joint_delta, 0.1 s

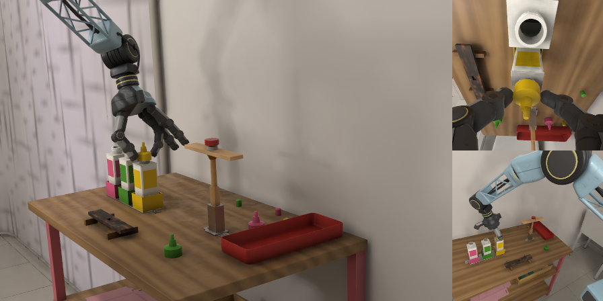R joints -47 55 -12 75 -9 62 36, 703 426 163, 5 -34 -94, 99 14 0, 36, tips 0 -32 176, 30 110 168, 0 27 178, -30 111 168. Torso joints 582. Camera 165 -1229 516, 42 88 -21, 90 -44 -5

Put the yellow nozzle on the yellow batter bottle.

R500502500499500499500498t500500500i500500500m500500500r500500500
